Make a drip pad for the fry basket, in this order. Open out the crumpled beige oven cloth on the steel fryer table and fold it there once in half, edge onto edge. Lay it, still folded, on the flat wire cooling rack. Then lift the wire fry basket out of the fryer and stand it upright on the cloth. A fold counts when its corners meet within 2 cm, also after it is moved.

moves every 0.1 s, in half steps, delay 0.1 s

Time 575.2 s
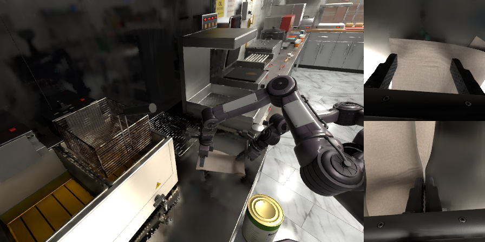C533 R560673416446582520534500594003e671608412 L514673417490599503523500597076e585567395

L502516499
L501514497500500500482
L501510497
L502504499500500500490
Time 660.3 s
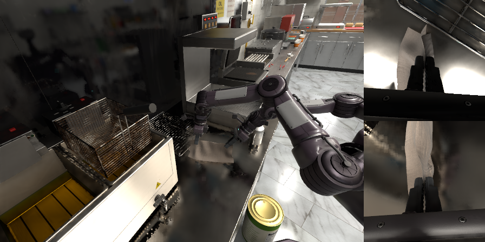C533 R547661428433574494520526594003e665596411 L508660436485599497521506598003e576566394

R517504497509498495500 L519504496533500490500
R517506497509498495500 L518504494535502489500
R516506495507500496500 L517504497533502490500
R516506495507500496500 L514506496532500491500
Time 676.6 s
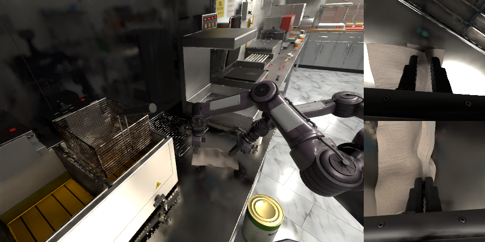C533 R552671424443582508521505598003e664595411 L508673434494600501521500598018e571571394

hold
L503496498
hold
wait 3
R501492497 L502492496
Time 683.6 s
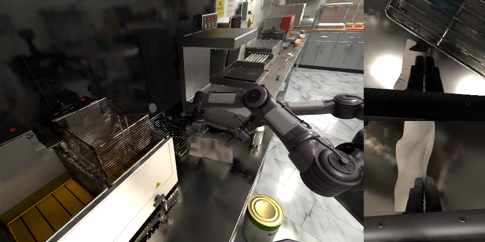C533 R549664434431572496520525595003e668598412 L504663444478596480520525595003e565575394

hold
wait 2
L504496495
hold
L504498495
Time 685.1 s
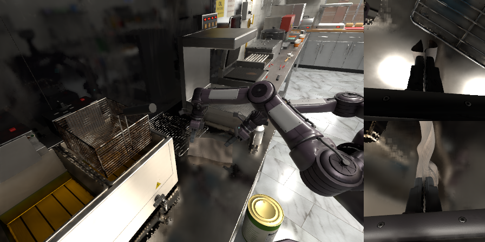C533 R545656426430571492520530593003e667596412 L501655435477594474520530593003e568570393

R476470454486500504500 L476470454484500505500
R474476459486500504500 L476476458484500505500
R479484468488500503500 L479482468486500504500
R488494486492500502500 L488494486488500503500
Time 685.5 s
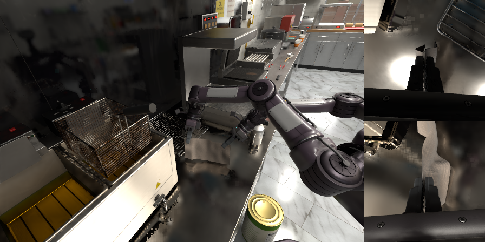C533 R539650417429568485519540590003e664595410 L495649426475590465519540589003e567569392

R500508507494500501500 L498506504489500502500
R505518520 L506512518
R510522529 L509516527498500501500
R512520532503500501500 L511514531501500502500
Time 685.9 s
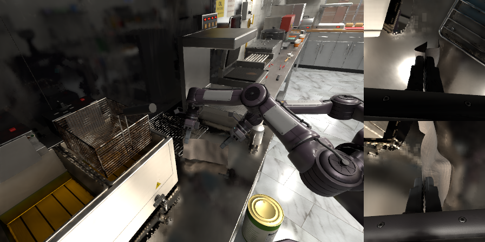C533 R538653419428567482519543588003e661597409 L494651429474587459519546587003e562572392

R511520535504500500500 L512512532503500501500
R511520535506500499500 L513510534506500499500
R511520535509500499500 L513512534508500498500
R512522537512500497500 L511514535511500498500
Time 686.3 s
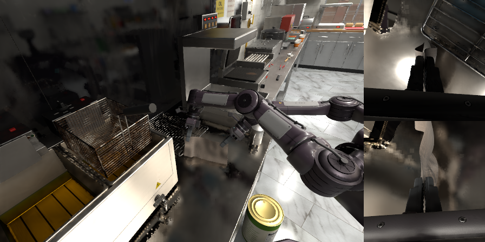C533 R540658427428568485519540590003e660598408 L496654437474589462519544588003e557576391

R511524535514500496500 L511518535515500498500
R512526532517500497500 L512522532517500497500
R512526528517502497500 L512522528517502497500
R509520520512502497500 L511516519514502496500
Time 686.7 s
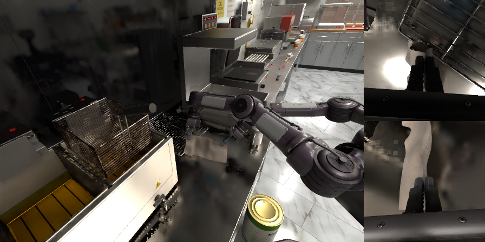C533 R542664435430571492520529594003e659599407 L498659445476593471519534592003e555580391

R507514512508500498500 L509510511511500498500
hold
R503500498
L504498495502500499500
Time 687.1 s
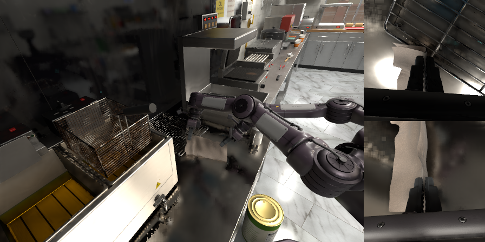C533 R542667438431572496520525595003e658599407 L498661448477595477520528594003e555581391

hold
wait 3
R504498495
hold
hold
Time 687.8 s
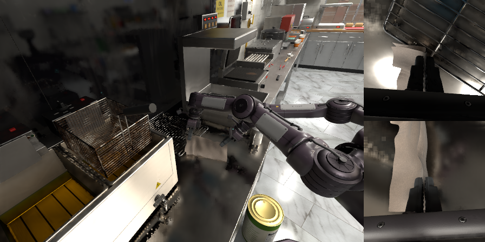C533 R542667438431572496520525595003e658599407 L498661448478595477520527594003e555581391

R506502499504500500500 L506502499504500500500
R506508503506500499500 L506510503511500498500
R505514509511500498500 L507518508517500497500
R505520513512500497500 L507524512520500495500
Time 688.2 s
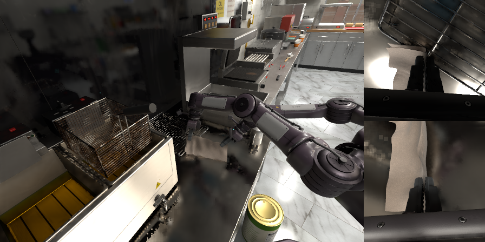C533 R543668439432573498521521596003e658600407 L499663449478596482520522595003e556580391

R506518510511500498500 L506520510517502497500
R506510506509500499500 L506514506512502497500
R505504501
L505498497503500501500
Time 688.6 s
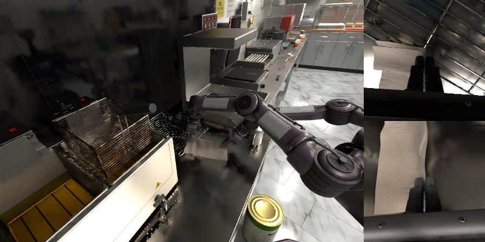C533 R543672441432574504520514597003e657601406 L499668452481598493521511597003e558579392

R503498498
hold
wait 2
R503496498500500500514 L505498497500500500514
L505496497
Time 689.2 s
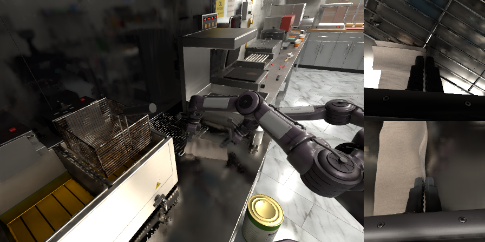C533 R543672442432574504520514597003e657601406 L499667452481598494521510597003e559579392

R504496500500500500522 L503496498500500500522
R504494500 L503494498
R504494500500500500522 L503494498500500500523
R505494497 L504494500
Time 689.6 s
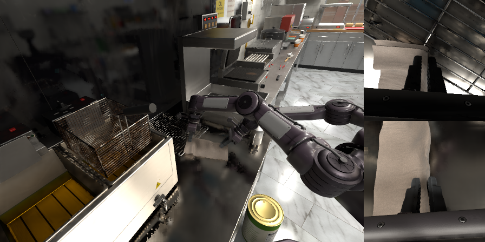C533 R543672442432574504521514597018e657601406 L499667452481598493521511597015e559579392

R506494499
R505492501504500500500 L505494501503500501500
R505488504506500499500 L507488508504500500500
R506476503511500498500 L508478514509500499500
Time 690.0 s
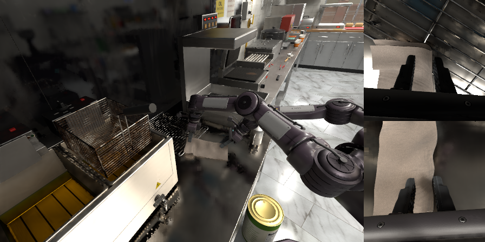C533 R543671443433574505521513597026e657600406 L499666453481598494521510597026e558579392

R511460503514500496500 L505470516510500501496
R514436496511500498500 L503456512509500504500
R520420486506500499500 L499450505507502508487
R530420469 L496454498508508509500
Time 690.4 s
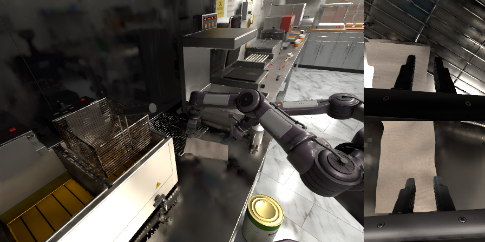C533 R545662443434574510521505598026e660594409 L499660457480598500521504598022e560575392

R538430450 L492466486509512508487e529488506
R545440435 L488478479510516506500e529492506
R549448425 L486486476512520505500
R549454425 L485488474512520505500
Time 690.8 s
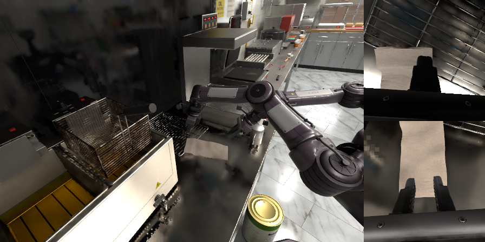C533 R552647434434574512521503598026e672584414 L497653455475596509529499596000e568570393

R547462429 L489488476512518505500
R536470447 L492490482509514504500
R524480465 L496494489505510501500
R512490484 L499498494
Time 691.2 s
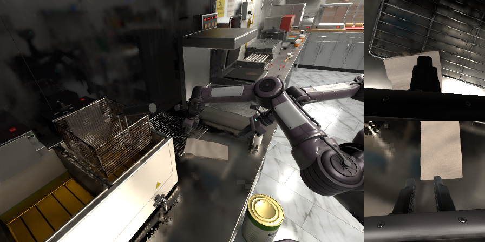C533 R562638420434574512521503598026e682579416 L494651451474594520542492591000e573567393

hold
L501498497501500502500
R502498496
hold
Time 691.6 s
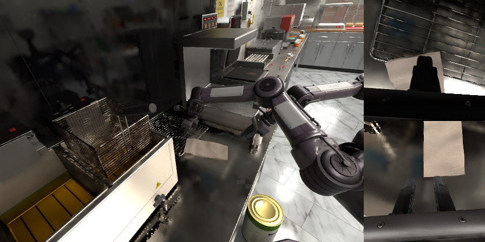C533 R563637418434575511521503598026e683579416 L493651450474594522544491590000e573567393

L505498497
L507512496500502500500
L511530496501506497500
L518550494501510497500
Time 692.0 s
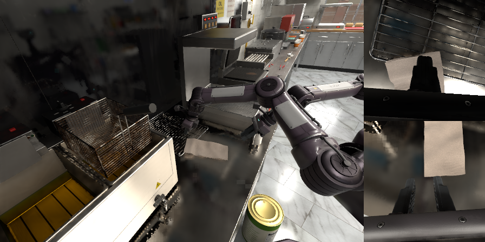C533 R563637417434575511521503598026e683579416 L494652450474594523544491589000e574567394

L520564491502510499500
L520560491502508499500
L515546494502506499500
R503498498 L507534496
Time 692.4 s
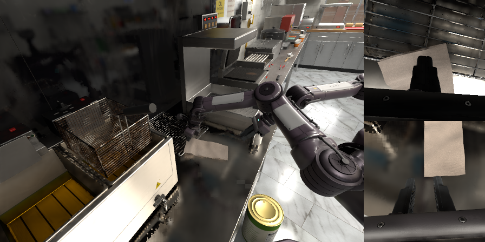C533 R563637418434575511521503598026e683579416 L497665449477594525550489586000e575573396

L502522499
L496510505502500503500
L490504510505500504500
L481500523506500506500
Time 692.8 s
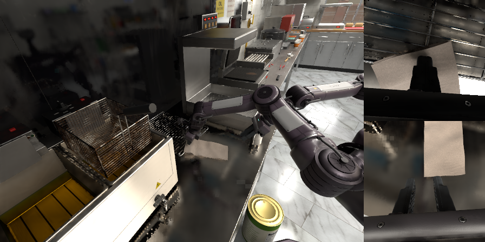C533 R563637418434575511521503598026e683579416 L497670449477594526551489585000e575576396

L471500530509500508500
L465500536510500510500
L465500536511500512500
L464500537511500512500
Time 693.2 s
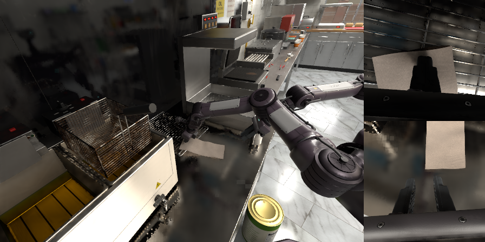C533 R563637418434575511521503598026e683579416 L491670456471590532552487584000e571579396

L464500537510500510500
L465500539512500509500
L465500536513500511500
L466500533510500510500
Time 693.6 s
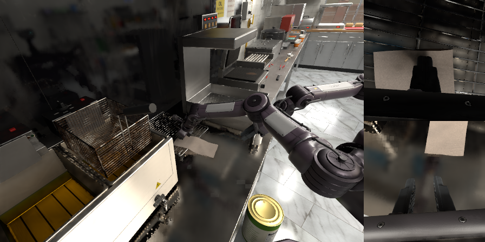C533 R563637418434575511521503598026e683579416 L483670465465585539553484583000e565584395

L471498530508500509500
L480492521507500508500
L493482508
L518464492499500498500
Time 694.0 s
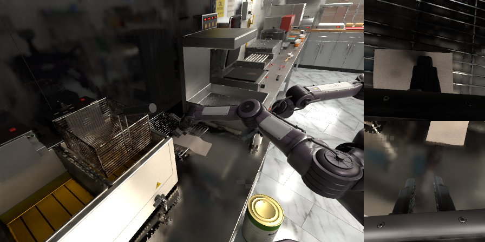C533 R563637418434575511521503598026e683579416 L476669471459580544554483582000e561589394

L543448475492500491500
L567448464486500483500
L581456456479500480500
L584462454478500478500
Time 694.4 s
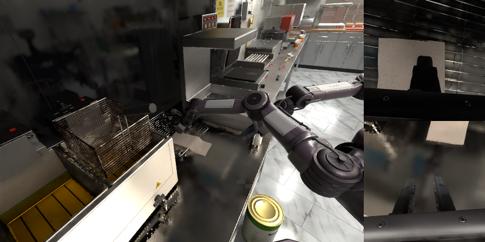C533 R563637418434574511521503598026e683579416 L484661467465585540553483583000e567579395

L581468456478502478500
L562476464483502482500
L543482475488500486500
L523490487
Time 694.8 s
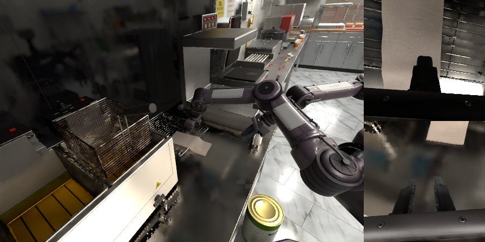C533 R563637418434575511521503598026e683579416 L500654459478594527552488585000e574570394

L509496495
hold
hold
hold
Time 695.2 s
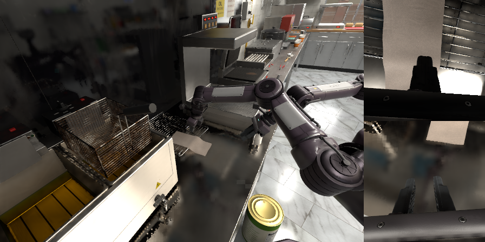C533 R563637418434575511521503598026e683579416 L502653458481595524551488585000e574568394

hold
L500512493
L499530487501500502500
L497548483502500503500
L497556483505500504500
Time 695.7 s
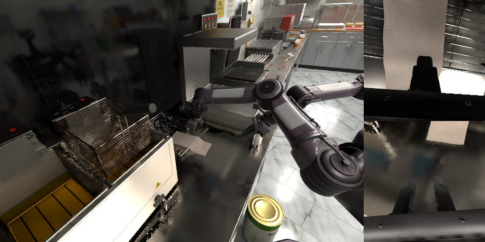C533 R563637418434575511521503598026e683579416 L502656456481595525551488585000e574570395

L499554487
L499542491501500502500
L500526496501500502500
L498516501501500502500
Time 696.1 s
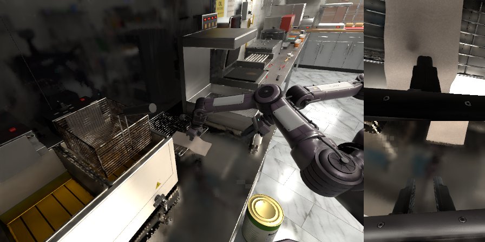C533 R563637418434575511521503598026e683579416 L501668454479594526551488585000e575576396

L492506509505500504500
L482502517507500508500
L471500526509500508500
L462500534510500510500
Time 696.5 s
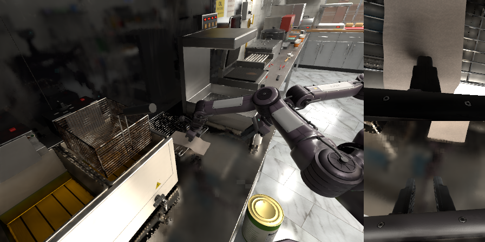C533 R563637417434574511521503598026e683579416 L499670456476593529552487585000e574578397

L458500536511500512500
L460500535513500511500
L461500536513500511500
L461500536512500514500
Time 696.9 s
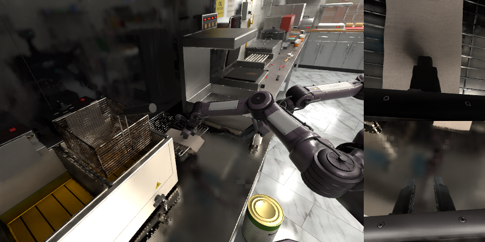C533 R563637418434575511521503598026e683579416 L490670464469588537553484583000e569582396

L460500535512498514500
L462500534511498512500
L465500532510500510500
L472496523509500508500
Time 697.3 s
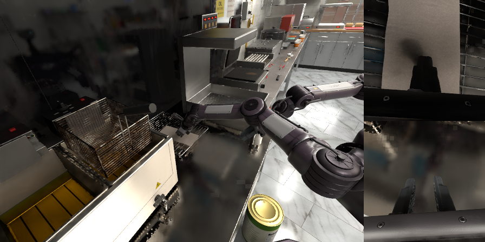C533 R563637418434575511521503598026e683579416 L481670472461581544554482582000e563588395

L487484510
L501466495500500500500
L516440472493500495500
L530426452487500489500
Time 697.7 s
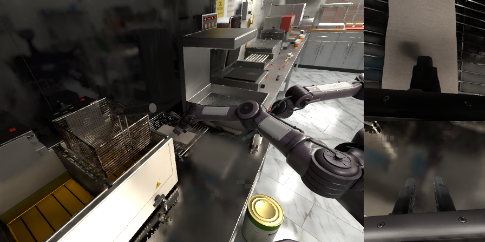C533 R563637418434575511521503598026e683579416 L477667475458578546554481582000e561589394

L539424436481500483500e509428492
L540430426476500479500
L539434427475500477500
L534438432476500479500
